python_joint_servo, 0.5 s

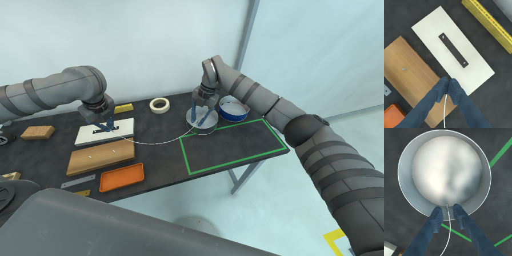R joints 73 2 -71 70 -140 116 44, 539 102 68, -12 18 -98, -31 -94 -14, 20. L joints 61 84 -62 132 115 -124 -22, 380 453 108, 10 29 -95, 94 -35 0, 1. Camera 94 18 562, 62 15 -77, 24 -97 0
right.servo_j([1.281, 0.035, -1.239, 1.223, -2.440, 2.019, 0.760])
right.gripper.move(0.020)
left.servo_j([1.071, 1.467, -1.081, 2.298, 2.004, -2.160, -0.382])
left.gripper.move(0.001)

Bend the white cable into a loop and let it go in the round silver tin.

right.servo_j([1.297, -0.008, -1.241, 1.051, -2.358, 2.050, 0.628])
left.servo_j([1.070, 1.468, -1.081, 2.298, 2.002, -2.157, -0.383])
left.gripper.move(0.000)
